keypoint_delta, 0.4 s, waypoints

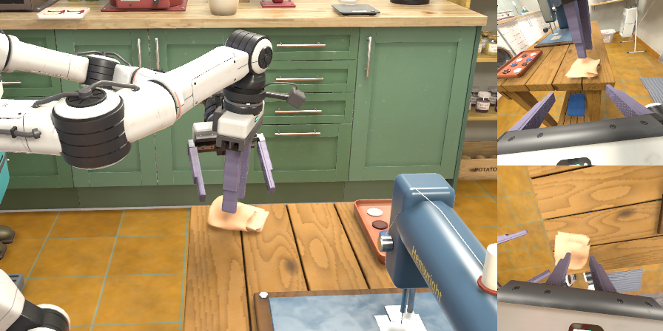R -24 468 936, -9 100 2, -24 0 -97, 47. L -22 517 1070, 20 50 -84, -97 1 -23, 128. Camera 1325, 0 40 92, 100 0 0

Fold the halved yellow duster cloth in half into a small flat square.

R458512532524501497523501488 L500500500
